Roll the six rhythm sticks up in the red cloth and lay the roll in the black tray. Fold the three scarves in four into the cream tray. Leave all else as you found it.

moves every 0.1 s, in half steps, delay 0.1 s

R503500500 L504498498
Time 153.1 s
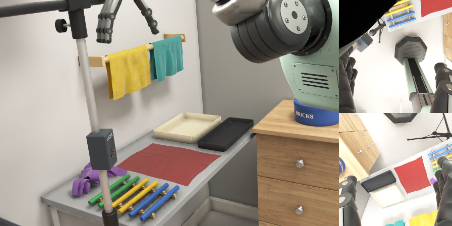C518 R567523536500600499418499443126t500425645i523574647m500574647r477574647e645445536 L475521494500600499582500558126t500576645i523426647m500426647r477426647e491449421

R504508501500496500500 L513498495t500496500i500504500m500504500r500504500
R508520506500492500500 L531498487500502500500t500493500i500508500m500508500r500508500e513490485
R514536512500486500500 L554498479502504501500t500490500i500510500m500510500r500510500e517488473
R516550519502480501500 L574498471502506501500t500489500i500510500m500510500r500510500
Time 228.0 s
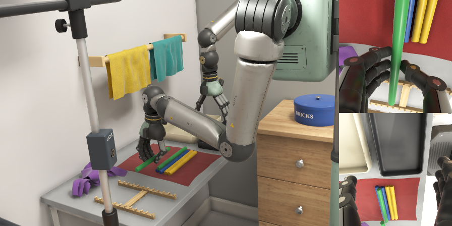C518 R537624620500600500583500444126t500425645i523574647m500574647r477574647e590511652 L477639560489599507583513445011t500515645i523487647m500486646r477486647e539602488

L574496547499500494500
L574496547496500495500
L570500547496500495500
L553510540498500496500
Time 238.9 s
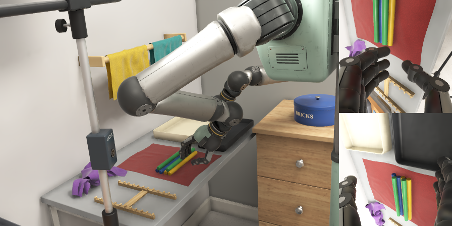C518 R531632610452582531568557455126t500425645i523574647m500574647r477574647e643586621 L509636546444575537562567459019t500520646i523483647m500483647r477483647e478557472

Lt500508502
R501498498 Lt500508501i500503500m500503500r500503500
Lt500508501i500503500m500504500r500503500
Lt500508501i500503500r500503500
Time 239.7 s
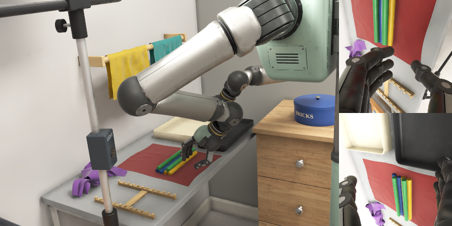C518 R531631610452582531568557455126t500425645i523574647m500574647r477574647e643586621 L509636546444575537562567459029t500536647i523489647m500490647r477489647e478557472

Lt500509500r500501500
Lt500509500
Lt500508500
Lt500506500
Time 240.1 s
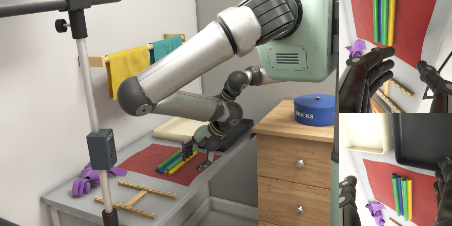C518 R531631610452582531568557455126t500425645i523574647m500574647r477574647e643586621 L509635546444575537562567459039t500547647i523490647m500490647r477490647e478557472

Lt500505500
L501498496t500505500
hold
Lt500504500
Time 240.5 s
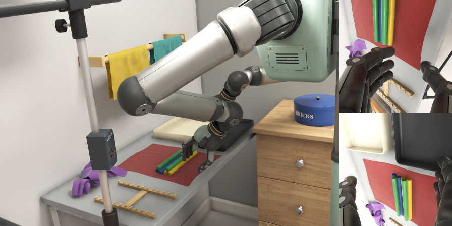C518 R531631610452582531568557455126t500425645i523574647m500574647r477574647e643586621 L509635545444575537562567459045t500553648i523490647m500490647r477490647e477556472

Lt500503500
Lt500503500
Rt500495497i500507497m500507497r500507497 L501500498502500501500t500503500
Rt500507502 Lt500503500
Rt500523508 Lt500503500
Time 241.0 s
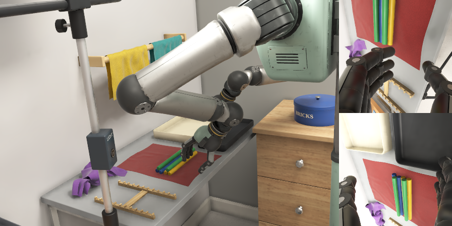C518 R531631610452582531568557455126t500423644i523577645m500577645r477577645e643586621 L509635545444574537562567459048t500556648i523490647m500490647r477490647e477556473

Rt500523508 Lt500503500
Rt500523506 Lt500503500
Rt500523504 Lt500503500
Rt500521503 Lt500503500
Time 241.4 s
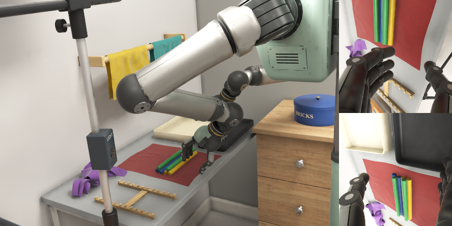C518 R531631610452582531568557455115t500447652i523580644m500580644r477580644e643586621 L509636545444574537562567459051t500559648i523490647m500490647r477490647e477556473

Rt500517501 Lt500503500
Rt500511500 Lt500503500
Rt500507500 Lt500503500
Rt500506499 Lt500503500
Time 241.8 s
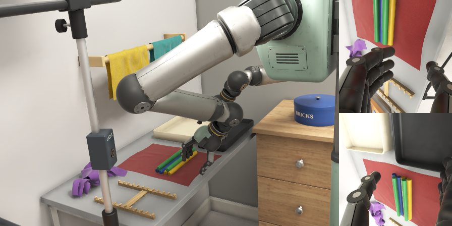C518 R531631610452582531568557455096t500466654i523580644m500580644r477580644e643586621 L509636545444574537562567459055t500563648i523490647m500490647r477490647e477556473

Rt500505499 Lt500504499
Rt500505499 Lt500504499
Rt500505499 Lt500504499
Rt500505499 Le509518484
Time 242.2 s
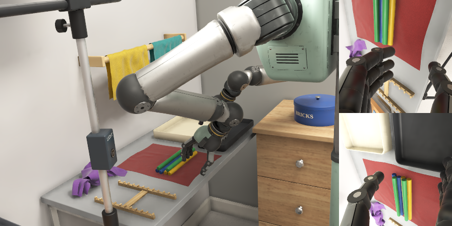C518 R531631610452582531568557455091t500471653i523580644m500580644r477580644e643586621 L509636545444574537562567459059t500567647i523490647m500490647r477490647e477556473

Rt500505499 Lt500503500e517532475
Rt500504498 Lt500503499e519532477
Rt500504498 Lt500503499e517528483
Rt500504498 Lt500504499e520532482
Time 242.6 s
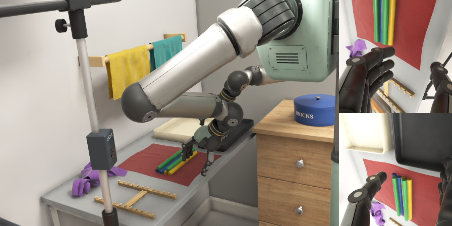C518 R531631610452582531568557455085t500477651i523580644m500580644r477580644e643586621 L509635545444574537562567459062t500570646i523490647m500490647r477490647e481562469

Rt500505498 Lt500503499e523534485
Rt500505498 Le526534487
Rt500505498 Lt500503499e527534490
Rt500504498 Le531536490
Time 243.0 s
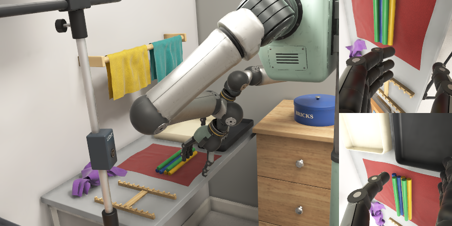C518 R531631610452582531568557455080t500482649i523580644m500580644r477580644e643586621 L509635545444574537562567459065t500574645i523490647m500490647r477490647e486569466

Rt500504498 Le534540490
Rt500504497 Lt500502499e539540490
Rt500504497 L502500497t500502499e540542492
Rt500504497 L502500497499500502500e543540491
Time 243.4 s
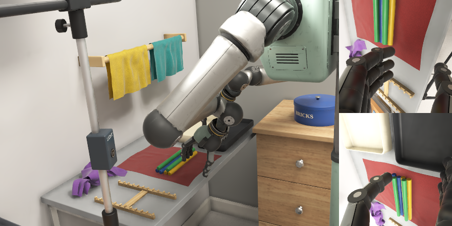C518 R531631610452582531568557455076t500486647i523580644m500580644r477580644e643586621 L509635546444574537562567459068t500576644i523490647m500490647r477490647e491576464

Rt500504497 Lt500501500e533532494
Rt500504497
L500498500500500500500t500501500
Lt500502499
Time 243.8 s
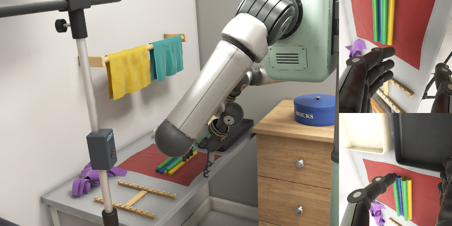C518 R532631610452582531568557455071t500491643i523580644m500580644r477580644e643586621 L509636545444574537562567459069t500577644i523490647m500490647r477490647e498582462

Lt500503499
R502498497 Lt500503499
R500500483502500501500t500499501 L502500497t500503499
R500504466 L501504498t500504498
R502506460502500504500 L500506500498500499500t500506497e489490509
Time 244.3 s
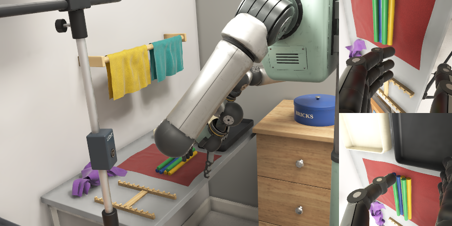C518 R531632608452582532568558455070t500492643i523580644m500580644r477580644e642584624 L509636545444574537562567459073t500581643i523490647m500490647r477490647e498582463

R502508455502500504500t500499501 L500504500e487488508
R506508457502500504500 L501504496t500503498
R507510449 L502506497500500497500t500501500
R510512441503498502500 L501508498e486488512
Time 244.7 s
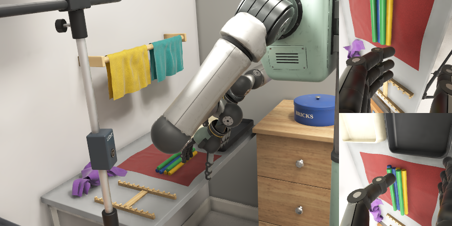C518 R532633599449579534566561455072t500491644i523580644m500580644r477580644e621568642 L509637545445575536562566458078t500586640i523490647m500490647r477490647e495580465

R511514436503498502500 L501508498e481484516
R507522441505500503500t500501499e391476494 L503514500500500497500t500499500e476476527
R509532443503500502500e407494476 L504520501t500499500e466466542
R507540463e436500477 L503526502t500501500e450442560
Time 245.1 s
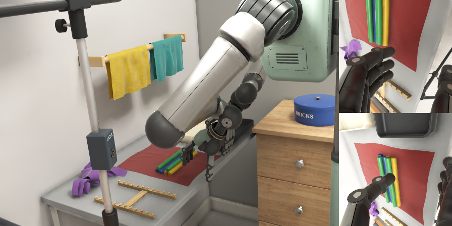C518 R532637587447577536564564457072t500491644i523580644m500580644r477580644e595561642 L509640545446576536564565458077t500585640i523490647m500490647r477490647e490575470

R504550483500500500500e461504480 L502534501t500500501e445426571
R502552497 L500536500e457430572
R503550500 L498536499e474444568
R503538500 L500528500e487464550
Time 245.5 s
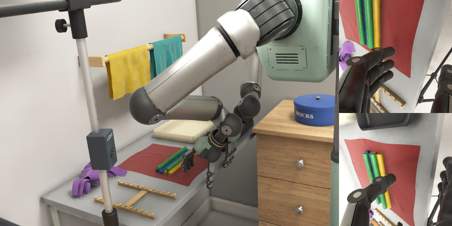C518 R533648584447576536563565458071t500492643i523580644m500580644r477580644e586561638 L509648546446576536563565458077t500586640i523490647m500490647r477490647e481562485

R501524498 L501520498t500501500e494478533
R501516498t500499500 L502516497e499484526
R501514498 L501514498e498486523
R501512498 L502510501t500499500e498490516
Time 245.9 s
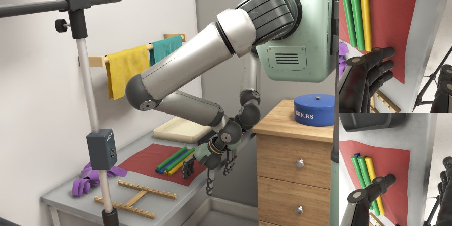C518 R533653584447576536564565458071t500491643i523580644m500580644r477580644e584562636 L509653545446576536564565458078t500586640i523490647m500490647r477490647e480558491

R503510500 L503508500t500499500e499494509
L503504500t500501500e499496504
L501500498t500500501e499496504
Le499496504
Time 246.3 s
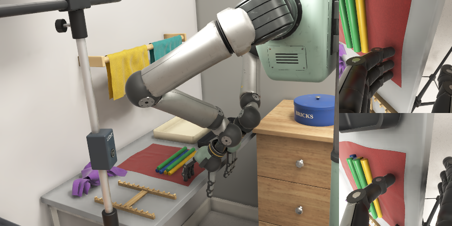C518 R533655584447576536564564458072t500491643i523580644m500580644r477580644e583562635 L509655546446576536564565458078t500586640i523490647m500490647r477490647e480558492

Lt500499500
hold
Lt500501500
Lt500501500
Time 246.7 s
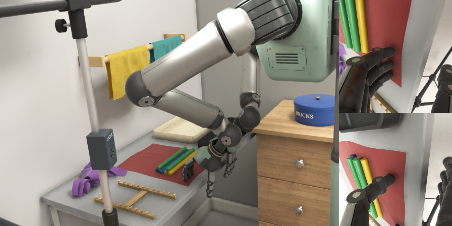C518 R533655584447576536564564458072t500491643i523580644m500580644r477580644e583562635 L509655546446576536564565458077t500585640i523490647m500490647r477490647e480557493

hold
hold
R501500498 Lt500499500
L503500500
R501502498 L503502500t500501500
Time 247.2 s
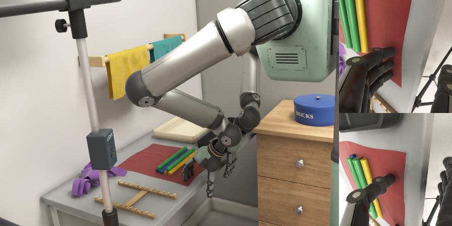C518 R533655584447577536564564458072t500491643i523580644m500580644r477580644e583562635 L509655546446576536564564458077t500585640i523490647m500490647r477490647e480558493

L501502498t500501500e500496497
Le496496492
R501500498 L501500498
R500502500 Lt500499501
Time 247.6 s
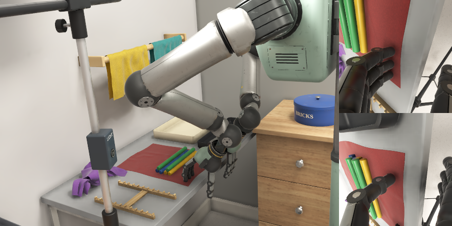C518 R533656584447577536564564458072t500491643i523580644m500580644r477580644e583562635 L509655545446576536564564458078t500586640i523490647m500490647r477490647e480558492

L500502500t500499500
R503502500 Le499496494
R501498498 L501498498e500500500
R500498500t500501500 Le501500506
